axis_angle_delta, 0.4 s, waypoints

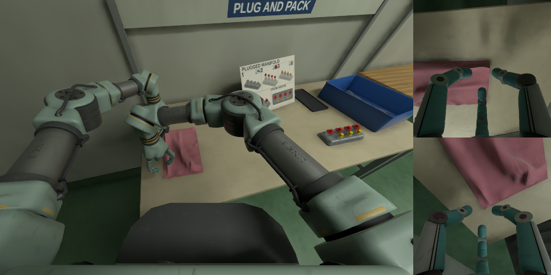R 425 191 87, 0 1 -100, -76 -65 -1, 42, tips 0 -29 147, 25 15 147, -25 15 147. L 666 236 84, 5 0 -100, 76 65 4, 43, tips 0 29 147, 26 -15 146, -25 -15 146. Base. Head 0 48. Camera 107 3 605, 66 0 -75, 0 -100 0

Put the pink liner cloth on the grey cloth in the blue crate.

right position: -0.1 0.1 -7.2; rotation: -0.89 -0.45 -0.06 0.9; gripper: 4.3; thumb: 0.0 0.0 0.0; index: 0.0 0.0 0.0; middle: 0.0 0.0 0.0
left position: 0.0 0.1 -6.9; rotation: 0.69 -0.16 -0.70 0.7; gripper: 4.3; thumb: 0.0 0.0 0.0; index: 0.0 0.0 0.0; middle: 0.0 0.0 0.0
base: 0.0 0.0 0.0
